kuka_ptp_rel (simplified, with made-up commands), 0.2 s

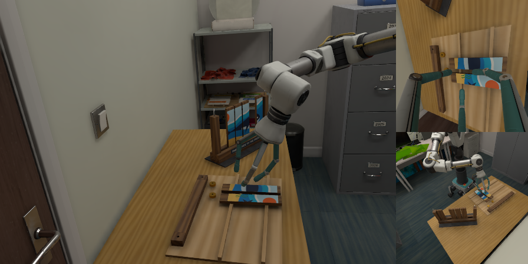R joints 58 59 -64 110 -131 78 94, 574 -275 85, 41 -11 -90, -62 69 -36, 59, tips 0 -36 200, 31 18 200, -31 18 199. Torso joints 316. Base. Camera 679 574 595, 3 -92 -38, -100 0 -8

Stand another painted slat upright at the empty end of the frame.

PTP_REL {A1 -0.31, A2 -0.44, A3 -0.26, A4 -0.62, A5 0.01, A6 -0.62, A7 0.08}
